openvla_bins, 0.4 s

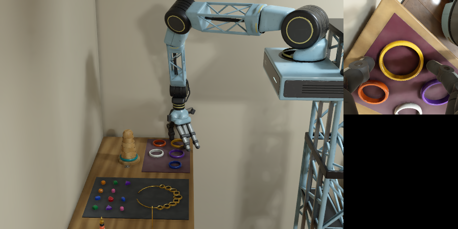R 34 132 2353, 0 93 38, 57 32 -76, 92, tips 0 -59 176, 30 120 161, 0 57 178, -30 125 157. Camera 1059, 0 -92 -39

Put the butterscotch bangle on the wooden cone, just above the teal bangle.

128 128 128 128 128 128 104 128 130 128 128 128 128 128 124 128 128 127 130
